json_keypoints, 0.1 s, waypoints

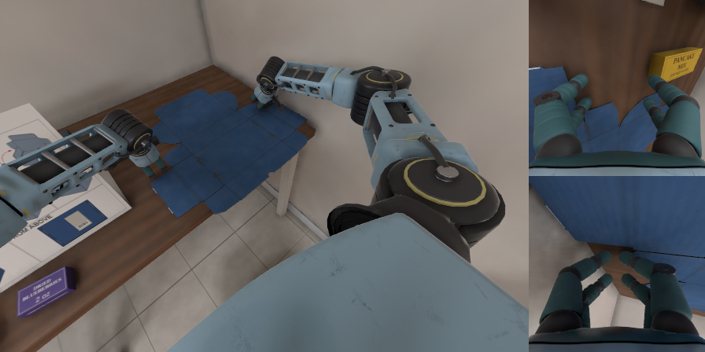R 659 -482 806, 54 -25 -80, 6 96 -26, 9, tips 19 -15 131, 19 11 130, -19 14 131, -19 -14 131. L 633 -10 817, 50 5 -87, 86 9 50, 77, tips 19 48 131, 19 -45 131, -19 -45 131, -19 48 131. Base. Head -39 55. Camera 110 -46 1293, 44 -36 -82, -63 -78 0
{"right": {"points": [594.1, -452.0, 902.6, 657.8, -496.5, 809.9, 659.5, -468.4, 802.2], "thumb": [18.6, -14.8, 131.5], "index": [18.6, 10.5, 129.6], "middle": [-18.6, 14.5, 131.1], "ring": [-18.6, -14.5, 131.1]}, "left": {"points": [573.6, -15.8, 921.1, 675.1, -5.1, 841.4, 591.5, -14.1, 792.9], "thumb": [18.6, 47.9, 131.1], "index": [18.6, -45.3, 131.4], "middle": [-18.6, -45.3, 131.5], "ring": [-18.6, 47.7, 130.8]}, "base": [0.0, 0.0, 0.000], "head": [-0.678, 0.967]}

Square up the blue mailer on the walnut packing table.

{"right": {"points": [562.0, -442.1, 902.1, 625.0, -491.1, 810.4, 627.4, -452.8, 800.1], "thumb": [18.6, -14.7, 131.5], "index": [18.6, 20.9, 133.5], "middle": [-18.6, 14.1, 131.1], "ring": [-18.6, -14.1, 131.1]}, "left": {"points": [536.5, -5.5, 919.7, 642.1, 6.3, 842.5, 550.3, -3.8, 789.2], "thumb": [18.6, 47.8, 130.9], "index": [18.6, -54.4, 130.8], "middle": [-18.6, -54.3, 130.5], "ring": [-18.6, 47.9, 130.8]}, "base": [-0.7, -0.5, 0.000]}
